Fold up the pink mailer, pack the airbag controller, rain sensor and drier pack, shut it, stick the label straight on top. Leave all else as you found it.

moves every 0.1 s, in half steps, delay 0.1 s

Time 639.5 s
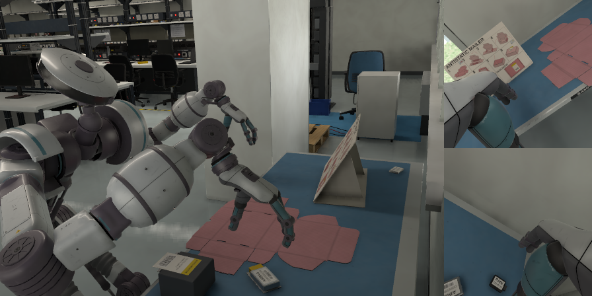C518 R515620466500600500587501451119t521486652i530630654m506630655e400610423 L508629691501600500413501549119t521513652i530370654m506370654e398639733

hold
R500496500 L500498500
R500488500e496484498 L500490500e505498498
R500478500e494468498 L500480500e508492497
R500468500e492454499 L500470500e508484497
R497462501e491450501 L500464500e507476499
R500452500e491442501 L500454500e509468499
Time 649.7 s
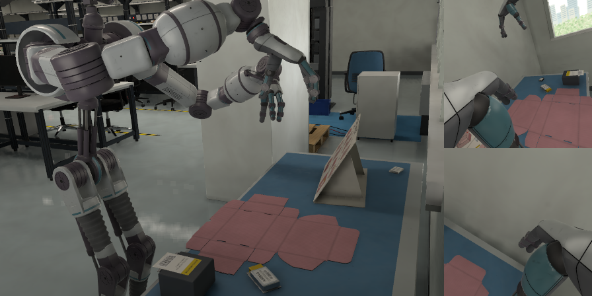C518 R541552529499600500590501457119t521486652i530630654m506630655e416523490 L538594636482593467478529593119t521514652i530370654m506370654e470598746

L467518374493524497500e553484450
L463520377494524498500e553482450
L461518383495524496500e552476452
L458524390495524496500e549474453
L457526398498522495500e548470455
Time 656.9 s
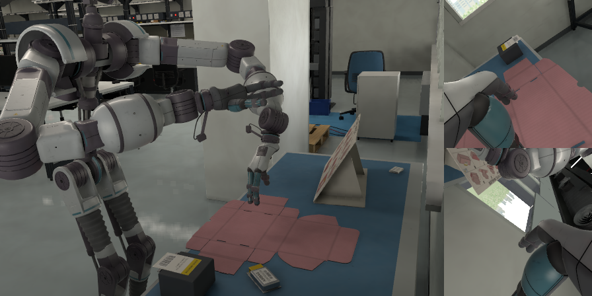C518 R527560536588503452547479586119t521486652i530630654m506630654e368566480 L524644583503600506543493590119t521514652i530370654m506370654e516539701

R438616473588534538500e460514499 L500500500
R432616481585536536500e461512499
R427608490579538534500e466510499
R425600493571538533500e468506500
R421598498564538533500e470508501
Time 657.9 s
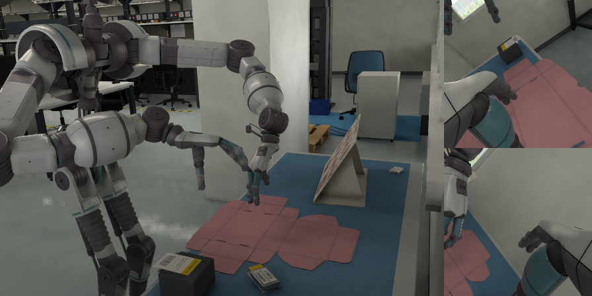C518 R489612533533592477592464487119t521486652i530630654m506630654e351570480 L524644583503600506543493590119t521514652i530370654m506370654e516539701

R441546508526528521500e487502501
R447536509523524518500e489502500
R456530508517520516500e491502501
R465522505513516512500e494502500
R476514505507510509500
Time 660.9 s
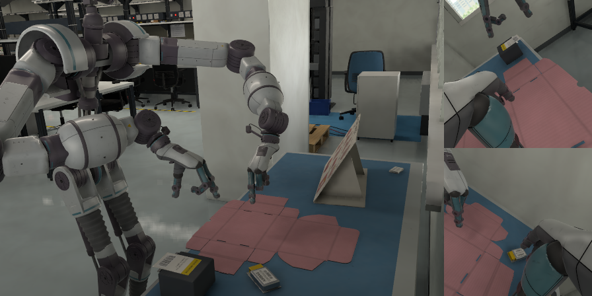C518 R471624536511599495590488457086t521486652i523629653m508557608e347570481 L524644583503600506543493590085t521514652i521371653m508446593e516539701

Rm500498492
Rm500500495
hold
hold
R501512520t500501500i500493502 L500516500t500499500i500508502
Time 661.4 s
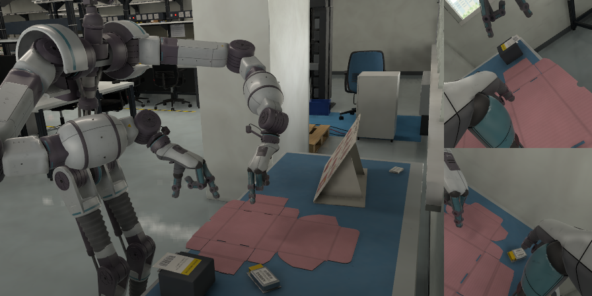C518 R471624536511599495590488457085t522486652i522629653m508554594e347570481 L524644583503600506543493590085t521514652i521371653m508446593e516539701

R504526543t500504501i500488502 L500534500t500496501i500511502
R507546574t500507502i500486502 L499560502t500493501i500513501e497534486
R511554591t500510501i500488500 L500568500t500490501i500511500e494538483
R510560603t500511501i500489500 L500562500t500489501i500510500e493536484
R509560605t500511499i500489499 L499548502t500489500i500510500e496530490
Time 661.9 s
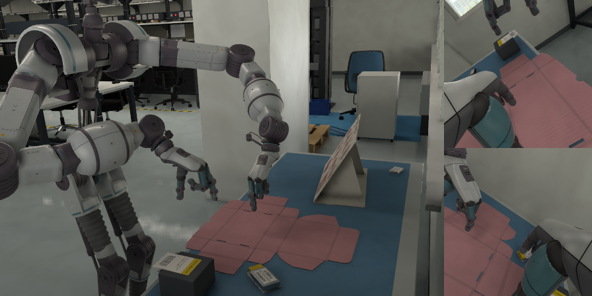C518 R472633551511599495590488457068t522495654i522613655m508554593e357585488 L524655583503600506543493590068t522505653i522387654m508446593e515547697

R507562606t500509500i500489494e560580561 L499526502t500489500i500511495
R508564603t500510500i501490488e554576563 Lt500489500i501511489
R509570585t500509499i502491484e541566560 Lt500491498i502510484
R505580567t500510493i501497492e522556552 L500500500t500490491i501503492
R500578537t501510487i501497493e503540536 Lt502489485i502503492
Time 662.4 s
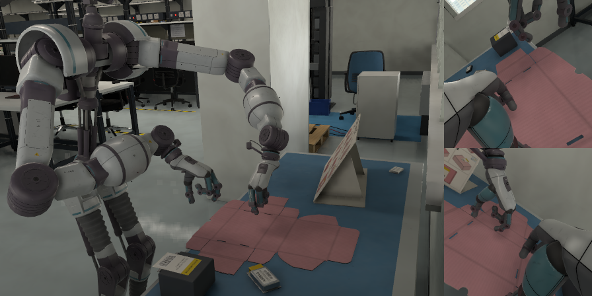C518 R475650576511599495590488457043t522511653i524595640m508554593e369603503 L524660584503600506543493590042t522488652i523405641m508446593e515549697

R501562513t502510483e494522521 Lt502490486i500501500
R500536500t501508494i501496496m500500499e493508508 Lt500492500i501507495m500500498
R498514499t499507503i501492497m501500496 Lt499503503i500501498m501500500
R500500500t500499500i500501500m501500500 Lt500500495
Rt501499495m500500501 Lt501496493i501502499m500500499
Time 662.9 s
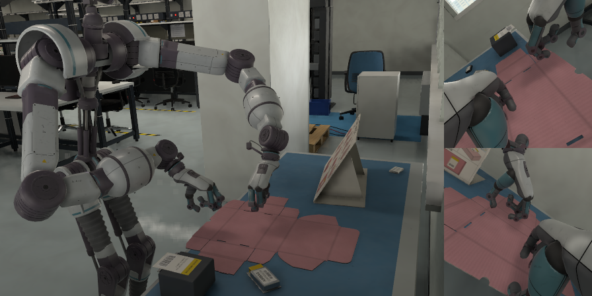C518 R474661579511599495590488457026t523525642i525588635m509554591e368606505 L524660583503600506543493590030t523478643i524409636m509446592e515549697

Rt501498493 Lt501499493i500499500m500500501
Lt501500497
Rt500500497 Lt500502498m500500501
hold
hold
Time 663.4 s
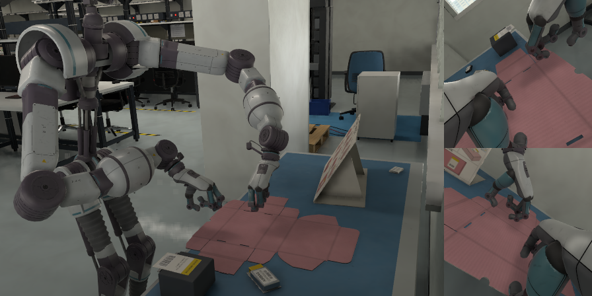C518 R475660579511599495590488457030t524523634i524593636m508554593e368606505 L524660583503600506543493590030t524477634i524407636m509446593e515549697

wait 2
R500512500 L501512498
R499526502 L501524498
R497544503 L503542497
R497552501 L505550498500498500500
R497552501e493508508 L503548497e494528483
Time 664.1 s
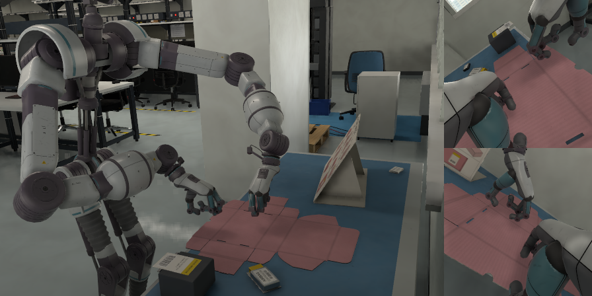C518 R474668579511599495590488457030t524523634i524593636m508554593e366608507 L525667583503600506543493590030t524477634i524407636m509446593e513554695

R500544500500498500500 L501540498
R500532500 L503526497
R498526499 L500524500
R499516502 L500516500
R500510500 L501512503
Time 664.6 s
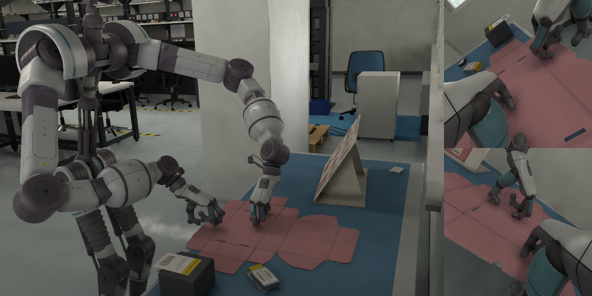C518 R474676579511599495590488458030t524523634i524593636m508554593e365609509 L525674582503600506542493590029t524477634i525408635m509446593e512558693

R500508500 L501512503i499498502
hold
R503502499 Li499497503
hold
Li499496503
Ri500500501
Li499495504
R506502496 L501516503
R515504491 L501524503
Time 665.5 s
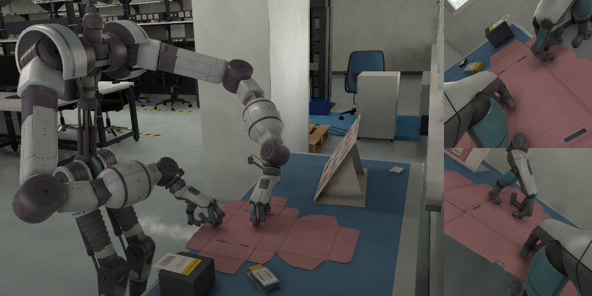C518 R474677579511599495590488458030t524523634i524593636m508554593e365610509 L525674582502600505542494590029t524477634i525409634m509446593e512559693

R520504489 L501530503i498494504
R519504490 Li498493505
R516504492 Li498492506
R516504492i499503501 L501526507i498490507
R515502491i499504502 Li497489507
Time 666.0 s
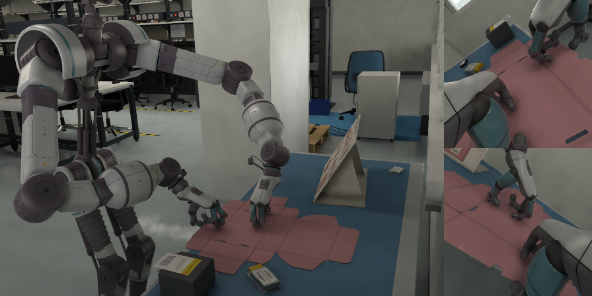C518 R477677578511599495590488458029t524523634i525591635m508554593e367609509 L525674582502600504542496591028t524477634i525411633m509446593e511561693

Re509494495 Li497488507
R511504494500500500500i499504502 Li497488507
R511504494t500502500 Li497487508
Li497486508
R509504493498500499500
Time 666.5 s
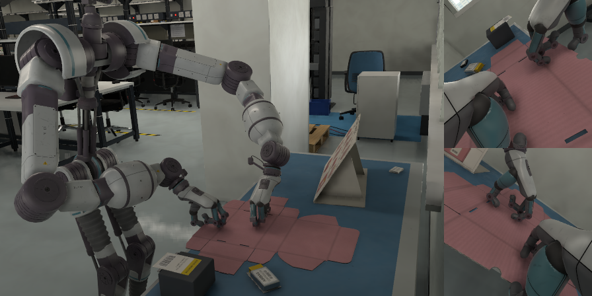C518 R477677578512599495590487459031t524522634i524593636m508554593e367609508 L525674582502600504542496591029t524477634i525410634m509446593e511561693

R509502493494500489500t500503500 Li497485507
R507498494489502478500i499503501 Li497485507
R507494494486502471500i500500499 Li497484507
R506492496487500469500t499503499i500498499
R509492495490500477500e485506505
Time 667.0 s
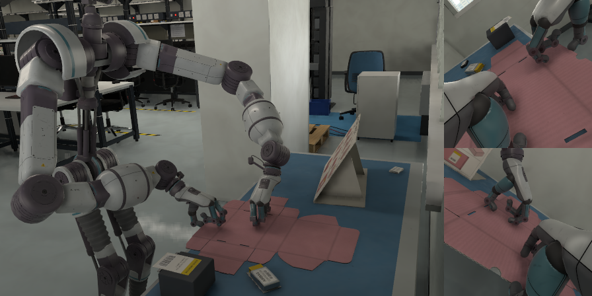C518 R477675578526596488587472460032t524522635i524595637m508554593e362611510 L525674582502600503542496591029t524477634i525409635m509446593e511561694

R511492494 Li497484507
R514488493500500500500t500503499 Li497483506
R514486493502500505500
R513488494
Rt501503498
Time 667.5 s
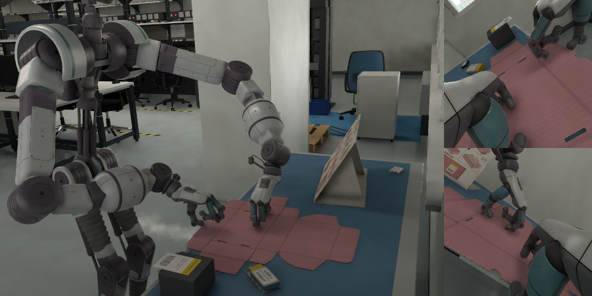C518 R478673577530594486586467461031t523523635i524594636m508554593e362611510 L525673582502600503542497591031t524477634i524405636m509446593e511561694

Li498488505
hold
Li498489505
R514492493501502503500
R518482492505502509500t501503498 Li498490505
